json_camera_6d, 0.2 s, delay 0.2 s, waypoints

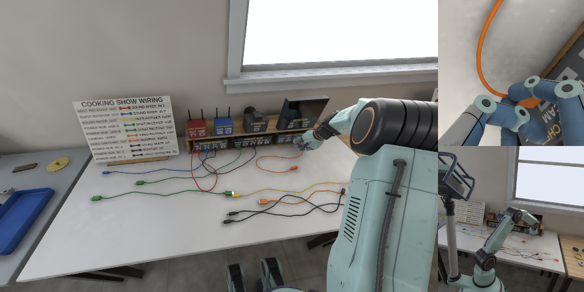R 442 8 793, -4 38 92, -13 -92 37, 13, tips 0 27 99, 8 1 131, -8 1 131. Base. Head -8 45. Camera 596, 0 -71 -71
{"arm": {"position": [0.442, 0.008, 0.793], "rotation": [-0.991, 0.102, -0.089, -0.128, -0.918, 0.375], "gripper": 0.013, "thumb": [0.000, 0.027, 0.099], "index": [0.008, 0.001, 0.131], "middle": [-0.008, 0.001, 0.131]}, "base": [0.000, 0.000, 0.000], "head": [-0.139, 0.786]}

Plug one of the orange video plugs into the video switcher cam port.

{"arm": {"position": [0.442, 0.001, 0.803], "rotation": [-0.990, 0.132, -0.059, -0.144, -0.918, 0.370], "gripper": 0.001, "thumb": [0.000, 0.027, 0.100], "index": [-0.002, 0.000, 0.124], "middle": [0.002, 0.000, 0.124]}, "base": [0.000, 0.000, 0.000], "head": [-0.139, 0.788]}
